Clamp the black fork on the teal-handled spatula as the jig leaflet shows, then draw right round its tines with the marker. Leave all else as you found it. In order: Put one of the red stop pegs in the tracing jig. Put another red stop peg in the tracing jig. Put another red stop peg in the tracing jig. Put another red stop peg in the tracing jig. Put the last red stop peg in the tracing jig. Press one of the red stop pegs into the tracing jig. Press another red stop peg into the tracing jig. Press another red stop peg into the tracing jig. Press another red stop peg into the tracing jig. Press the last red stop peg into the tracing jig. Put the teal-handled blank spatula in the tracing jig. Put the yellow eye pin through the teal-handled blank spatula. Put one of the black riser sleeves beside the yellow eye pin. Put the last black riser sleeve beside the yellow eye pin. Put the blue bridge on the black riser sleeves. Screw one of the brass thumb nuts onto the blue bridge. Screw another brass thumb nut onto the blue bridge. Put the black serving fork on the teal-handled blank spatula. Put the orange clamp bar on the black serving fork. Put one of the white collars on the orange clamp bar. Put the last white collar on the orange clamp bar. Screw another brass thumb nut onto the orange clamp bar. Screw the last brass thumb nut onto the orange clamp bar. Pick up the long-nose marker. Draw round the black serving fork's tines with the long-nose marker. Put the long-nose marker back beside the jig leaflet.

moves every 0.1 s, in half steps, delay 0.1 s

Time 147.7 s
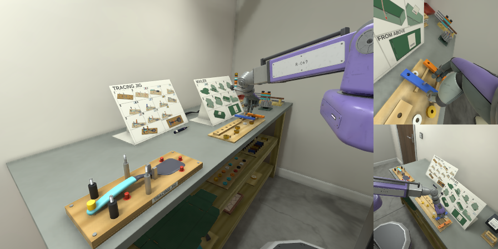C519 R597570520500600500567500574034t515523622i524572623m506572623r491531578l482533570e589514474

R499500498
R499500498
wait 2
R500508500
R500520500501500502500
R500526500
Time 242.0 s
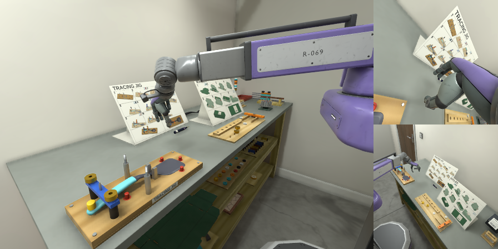C519 R478552422521596520445495584061t515510622i523585623m506586623r491532578l482532570e510501385

R532502621520500496500
R532498621525504498500
R532496621530508498500
R529496620533512501500
R528496619534514502500
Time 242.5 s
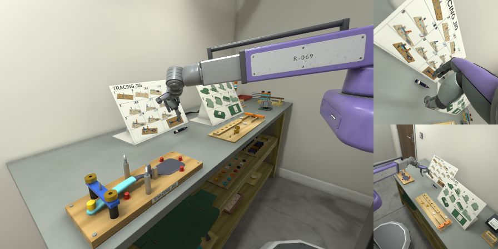C519 R487552455527589538448480583061t515510622i523586623m506586623r491532578l482532570e514507406

R529496620532514503500
R531500620529514502500
R532504621524514500500
R532508621520512500500
R532512621513508499500
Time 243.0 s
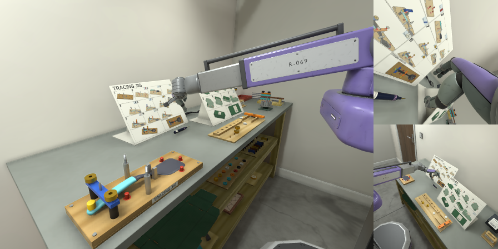C519 R495552488532577555459460582061t515510622i523586623m506586623r491532578l482532570e516516426

R532516621507506495500
R531518613504502494500
R529518605501500493500
R525516592499500492500
R520516585498498490500
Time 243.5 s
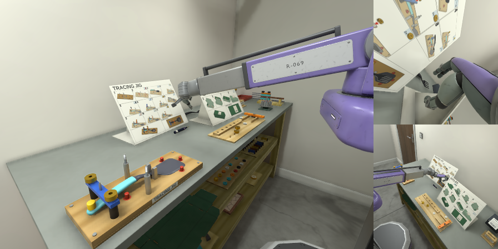C519 R504557519539573556459459582061t515510622i523586623m506586623r491532578l482532570e518523451

R518516580497496488500
R517514578499496487500
R515512572500496485500
R514514570501494482500
R508518568500492480500
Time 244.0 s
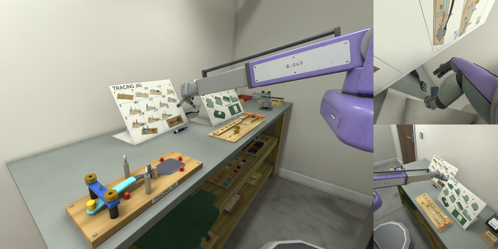C519 R509561540546569556452467581061t515510622i523586623m506586623r491532578l482532570e519526471

R502522565499490478500
R499524551496486482500
R496522535494486487500
R497512517497492493500
hold
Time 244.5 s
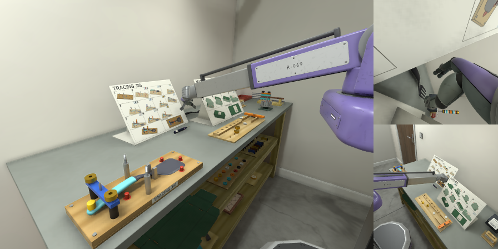C519 R509567554551563559439478576061t515510622i523586623m506586623r491532578l482532570e519532486

R502498499
R502498499
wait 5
R501496497
hold
hold
hold
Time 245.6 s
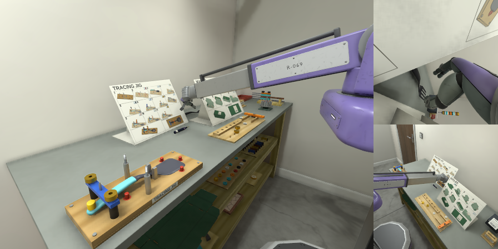C519 R508567554551563559439478576061t515510622i523586623m506586623r491532578l482532570e519532486

R497510503495494498500
R491522509491488495500
R487528510489486496500
R483530505486484498500
R481532502484482498500
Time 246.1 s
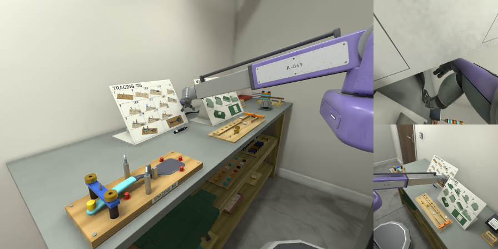C519 R506572555548565559432485572061t515510622i523586623m506586623r491532578l482532570e519534489

R482532499484482498500
R485528496485486500500
R487524495486488502500
R487522495486488504500
R489520496488490503500
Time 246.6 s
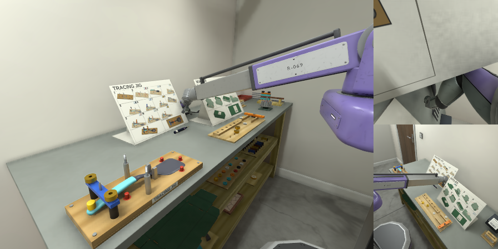C519 R501581555540573555423495563061t515510622i523586623m506586623r491532578l482532570e520536493

R495510498494494501500
R499502498
hold
Rt500503500i500499500m500498500
Rt500502500i500501500m500499500
Rt500507499i500498500m500497500r500499498l500500499
Rt500500499i500499500m500499500r500499499l500501500
Rt500499500i500501500
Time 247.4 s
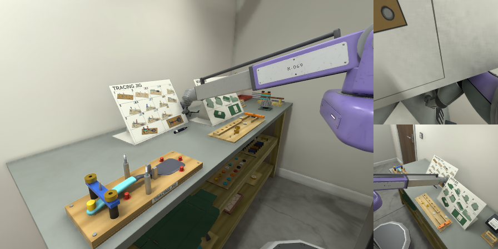C519 R499584554538575554420497561056t515514622i523585623m506584623r491531578l482532570e520537494

Rt500504500i500498500m500497500r500500499l501500500
Rt501512499i500495500m500493499r500499496l501499497
Rt501516497i500492500m500491498l502499496
Rt499497500i500501500m501500500r500500501l500500502
Rt499492501i500499500m500502501
Rt499493502m500500501r500501502l500501503
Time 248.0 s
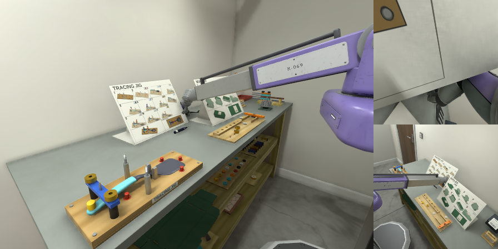C519 R499584554538575554420497561039t516524620i523580623m506577622r492530575l482531567e520537494

Rt500504500i500496500m500495500r500500497l501500498
Rt500500501i500501500m500498500r499500500l500501501
Rt500501500i500498500r500500501
Rt500502500i500501500m500499500r500500501
Rt501509498i500497500m500495499r500499497l501500499
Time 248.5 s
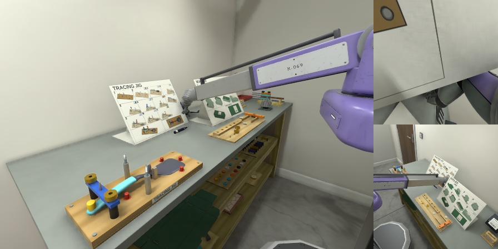C519 R499584554538575554420497561044t515519622i523579623m506576623r491531578l482532570e520537494

Rt500501500i501500500m500497500r500500499l501500500
Rt499500500i500498499
Rt499500501i500496500m500499501
Rt500502500i500495500m500498500l500500501
Ri500496500
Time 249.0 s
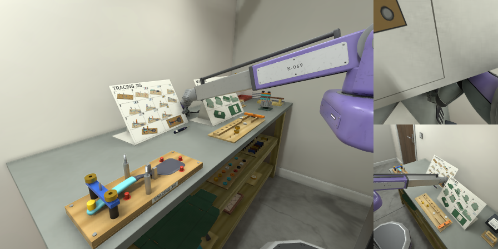C519 R499584554538575554420497561037t515523622i524575623m506573623r491531578l482532570e520537494

Ri500499500
Rt501506499i500497500m500497500r500499498l501500499
Rt500500501i500499500m500499500r499500500l501500501
Rt500503500i500496500m500496500r500500501
Rt500503500i500495500m500496500r500500501
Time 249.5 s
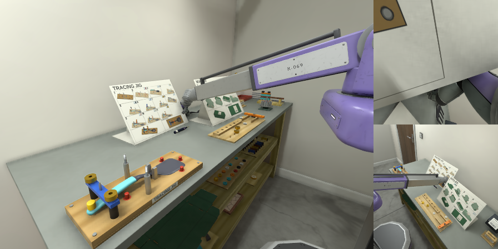C519 R499584554538575554420497561030t515526622i524572623m506570623r491531578l482532570e520537494

Rt500505500i500495500m500496500
Ri500494500m500496500r500500499
Rt500504500i500494499m500496500
Rt500499500i500499500m500495500
Rt500503499i500497500m500499500
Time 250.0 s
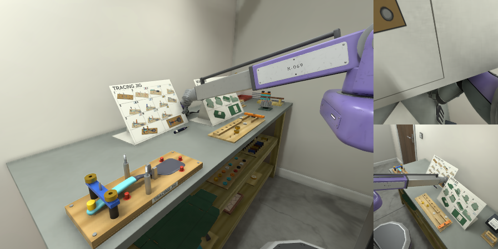C519 R499584554538575554420497561021t515529622i524565623m506564623r491531579l482532571e520537494

Rt501511496i499495499m500497498r500499497l501500498
Rt502517494i499492498m500495497r500499496l501499496
Rt502518494i499491498m500493497r500499496l502499496
Rr500499496l502499496
Rr500499496l502500496
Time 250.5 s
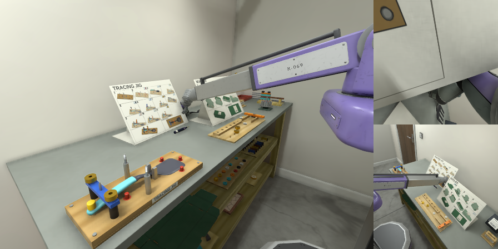C519 R499584554538575554420497561019t515530622i524564623m507564622r491530575l483531567e520537494

Rr500499496l501499496
Ri498491498r500499496l501499496
Rr500499496l501500497
Rr500499496
Rr500499496l500500498
hold
Rr500500496l500501498
R502496499
R508488503505504496500
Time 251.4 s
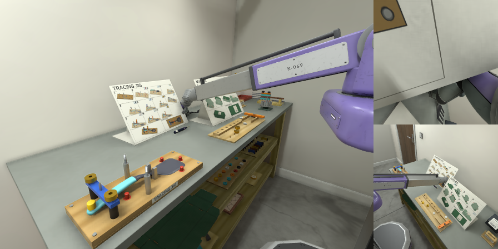C519 R499584554538575554420497561019t515530622i523564623m507564622r492528567l483530558e520537494

R517480503509508491500r500500497
R521474504512512488500
R523470503514514487500
R523468503513512485500
R522470501511512486500
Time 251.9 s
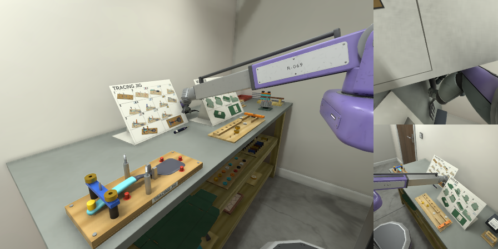C519 R504578556549566557426498567018t515531622i523565623m507562622r492528565l483531557e518535493

R520472500510510487500
R516474497509508490500
R510484498506504493500
R504492498
hold
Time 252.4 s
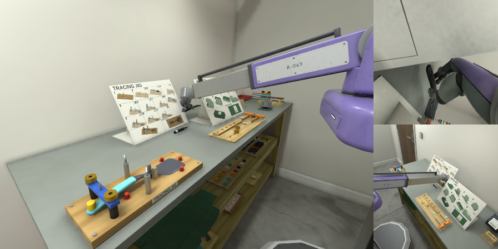C519 R508572556559557557431499572018t515531622i523565623m507562622r492528565l483531557e516533491

hold
hold
R504486498501502497500
R504474500503504497500
R504458500504506494500
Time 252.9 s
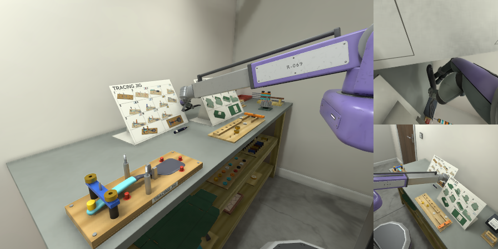C519 R509570556560556557431500573018t515531622i523565623m507562622r492528565l483531557e516533491

R504448498506508493500
R505436496506510493500
R503430492504510494500
R498428486502508499500
R493430479502506504500
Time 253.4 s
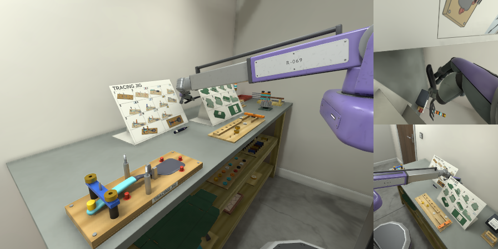C519 R509555555567551554437501578018t515531622i523565623m507562622r492528565l483531557e512522490

R489434470499502507500
R485438461497500512500
R480448454497498517500
R475454448496496519500
R471466439498492521500
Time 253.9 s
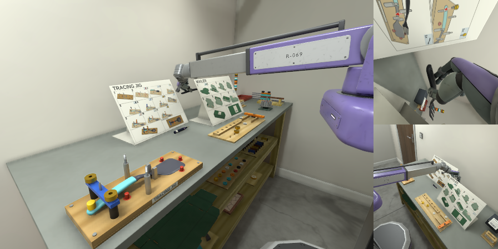C519 R504540545561559552438495578018t515531622i523565623m507562622r492528565l483531557e511506482

R465470430500490520500
R458480420504488518500
R451486410506486515500
R452496406509486511500
R451502404510486509500
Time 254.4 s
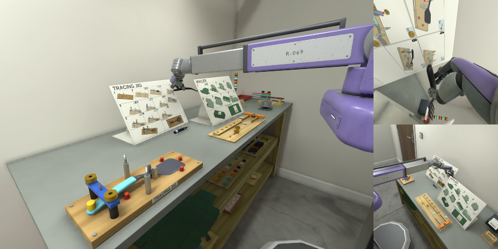C519 R492534524545566560431483570018t515531622i523565623m507562622r492528565l483531557e511500463

R453512403511488506500
R454516402511490504500t503516495i499490498m499496499r500501498
R460522404505492502500
R465528402501492502500
R472530403496494502500
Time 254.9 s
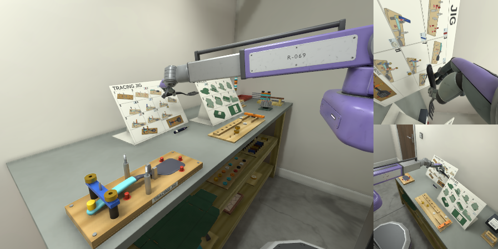C519 R479539499536563569426474562017t515531622i524565623m506561622r492529564l483531557e506507438

R478532400492498501500
R483532403489500500500
R487530401487500501500
R489526402487502499500i498489497m500499499
R490524399486502498500
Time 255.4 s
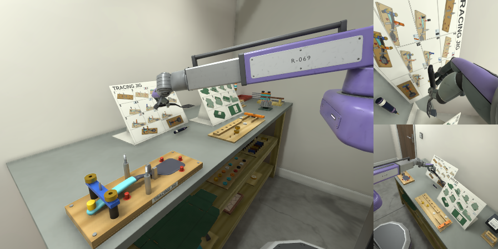C519 R473548471533568565425478562017t515531622i524565623m506560622r492529564l483531557e503512417

R491518397488502497500
R491512395489502496500
R489508396493500494500
R489504396496500495500
R488502394496500495500
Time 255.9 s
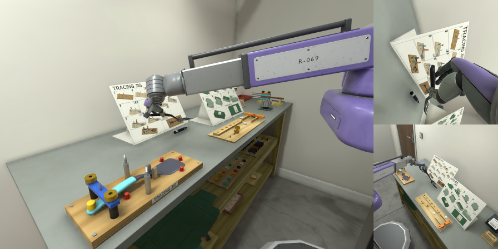C519 R470552443536572559424486564016t515532622i524565623m506560621r492529564l483531557e499513395

R485498393496500495500
R483496394497498497500
R483496394497498497500
R484494395497498499500
R482494396498498501500
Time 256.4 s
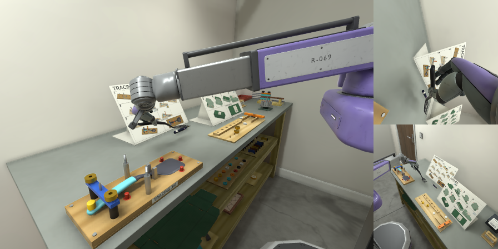C519 R465552414537572558423489563016t515532622i524565623m506560621r492529564l483531557e495512372

R482492394
R482492394497498503500
R482492396498498505500
R482492396498498505500
R484494395i498488497m500500501
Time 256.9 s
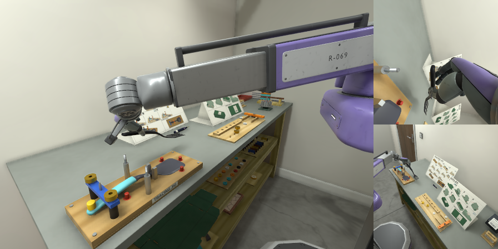C519 R459551385534574558422488562016t515532622i524565623m506560621r492529564l483531557e491511348

R485498397497500503500
R486506399495500502500
R489514402492498501500
R493520420490498498500
R497522438489498496500
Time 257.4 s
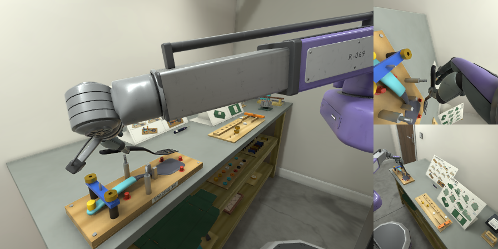C519 R455553357532577555422488561016t515532622i524565623m506561622r492529564l483531557e487511325

R497516460492500497500
R499512474495500498500t502512496m500501500
R500506489t502513495
R501500497497500499500m500500499
hold
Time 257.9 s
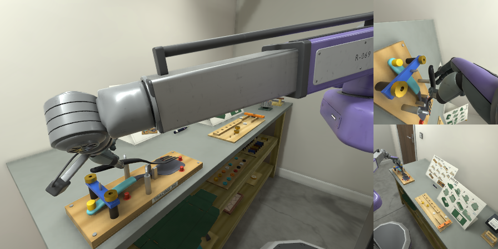C519 R454557349533579552421493561016t515532622i524565623m506562622r492529564l483531557e485513317

hold
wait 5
R502498504
hold
hold
hold
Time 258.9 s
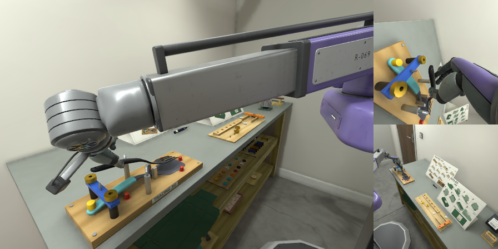C519 R454557349534579551421494561016t514532622i524565623m506562621r492529564l483531557e485512318

R503504501504502500500
R503510501508504499500
R502516499512508497500
R502516499516510497500t504513495m501500500
R503516501514508498500
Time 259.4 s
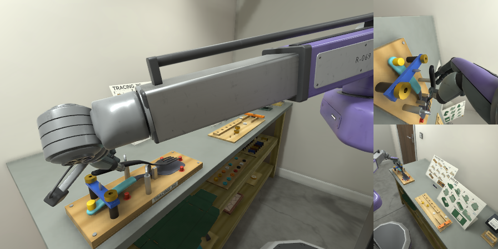C519 R455560349537575555424491564016t514532621i524565623m506561621r492529564l483531557e483516316

R503512501510506498500t504507498i498491499m500499500
R503506501505504498500t503509497i498490498m500498499
Rt502506498i498492498m500499500
Rt502506498i499493498m500501500
Ri499494499r499500499l501500502
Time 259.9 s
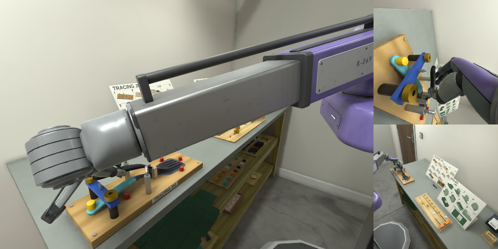C519 R455562349540570558426487566017t516531622i523565623m506560621r492529564l483531557e480522313

hold
R501498502
hold
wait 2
R501504502501500497500
R501510502502498495500
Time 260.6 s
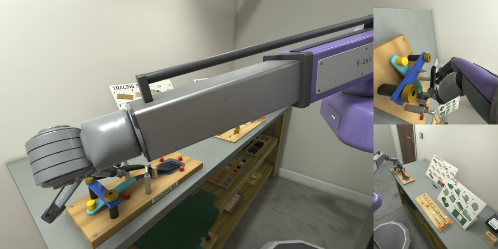C519 R455562349540570558426488566018t516530622i524565623m506562621r492529565l483531557e480522313

R500512500503498492500
R500510500503498492500t500507498r500501499l500500502
R500512500501498493500
R501512502501498493500
R501512502503498492500
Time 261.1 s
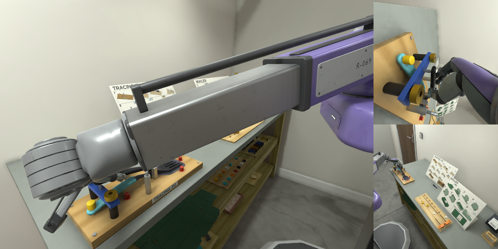C519 R455566349544566561424491565018t515530622i523564623m506562621r492529565l483531558e478526312

R501510502503498492500
R502506499
R503502501
hold
hold
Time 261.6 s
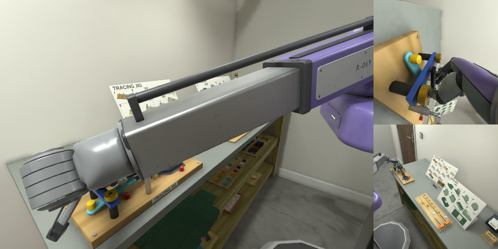C519 R455568349546563562423494564018t515530622i523564623m506562621r492530565l482531558e477529311

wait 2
R501500502t501506498i500497499r500500499
Rt500502500i500499500r500500499
Rt500499500i499500500r499500500l500500499
Ri500501500m500501500r499500500l500500499
Rt500499500m500502500r500500499l501500500
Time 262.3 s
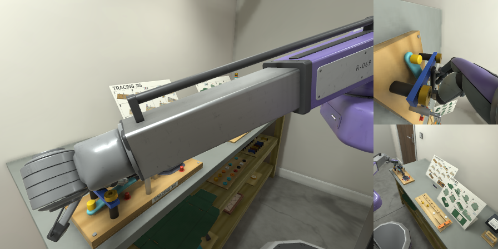C519 R455568350546563562423494564020t515528622i523565623m506562621r492529565l482531558e477529312

R502498499t500499500i500501500m500502500r501500500l500500501
Rt500497500i500503500m500504500
Rt500496500i500506500m500505501r500500503l500500504
Rt500497500i500505500m500505501r499501507l500501505
Ri500503499m500504501r499501506l500501508
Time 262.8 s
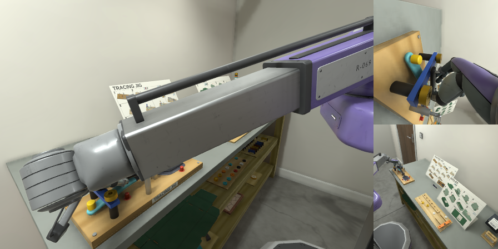C519 R455568349546563562423494564029t515525622i524569624m506567622r493529567l482531560e477529311

Rr499501505l500501505
Rr500501503l500501504
Ri500499500r500501503
Rr500501503l500501502
Rl500501502
R501496502r500500503l501500504
hold
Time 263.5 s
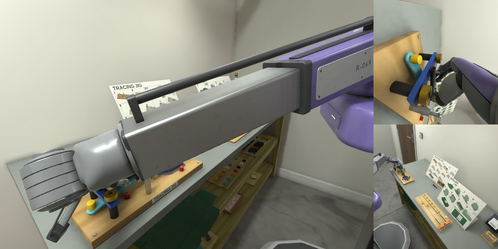C519 R455568349546563562423494564031t515524622i523570623m506570622r492532576l482533568e477529311

Rl500500501
R503498501l500500501
R503496501
R503484501
R503470503
R510458509
R520450520
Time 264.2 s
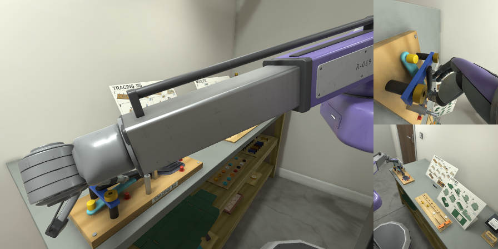C519 R455565350546563562423494564031t515524622i523570623m506570622r492531579l482532571e478526312

R541450543
R564458566
R579466581500502500500
R584476592498506501500
R583484594497512503500
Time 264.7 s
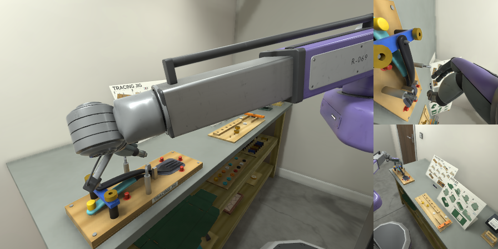C519 R467554363547564562423494564031t515524622i523570623m506570622r492531579l482532571e491516324

R585488598493516505500i500501500m500502500
R583490599492520508500
R582492601492524508500
R580496602491528509500
R579498605490532513500
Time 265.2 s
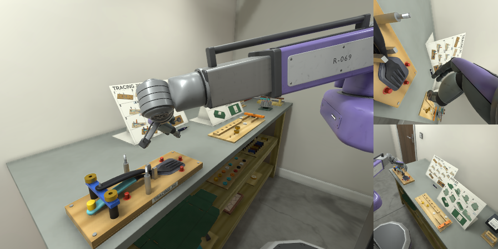C519 R490552388551570550434494575032t515524622i523571623m506572622r492531579l482532571e509511348

R576498607491534515500
R574500607491534515500
R573500610490538517500
R574500612491540519500
R572500613494540520500
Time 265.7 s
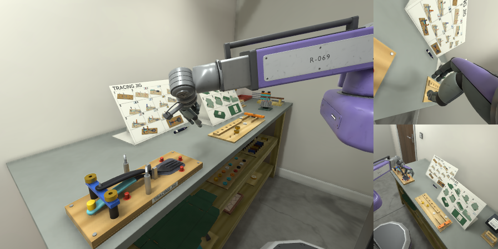C519 R510552415553581526462495592033t515524622i523571623m506572622r492531579l482532571e522506376

R571498615494542520500
R568498614496542521500
R570498613499544522500
R572496613502544523500
R574492612502542523500
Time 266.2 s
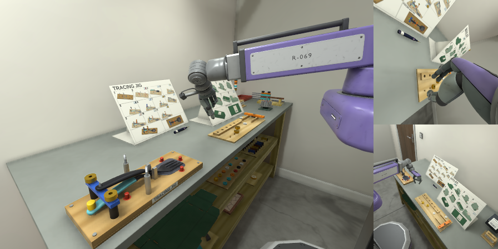C519 R529552444541591502500497600033t515524622i523571623m506572622r492531579l482532571e535502406

R575490609503542523500
R576488607505540522500
R579486605506540519500
R583484603508540518500
R583480599510536517500
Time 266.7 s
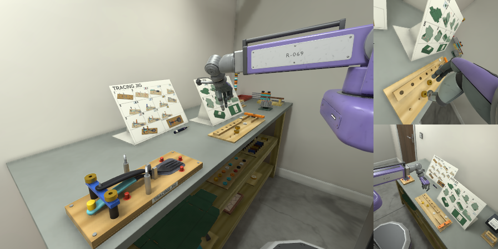C519 R549550472520598492538500592033t515524622i523571623m506572622r492531579l482532571e551498433

R587478597511536515500
R590476594510534513500
R588476590510528513500
R592478590511524510500
R594482589510520507500
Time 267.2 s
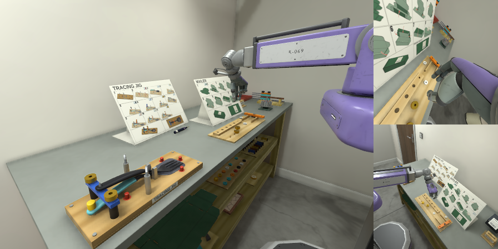C519 R571545497504600496565501576033t515524622i523571623m506572622r492531579l482532571e569493454

R595486587506514504500
R595494585
R595510585
R593528581
R581556569
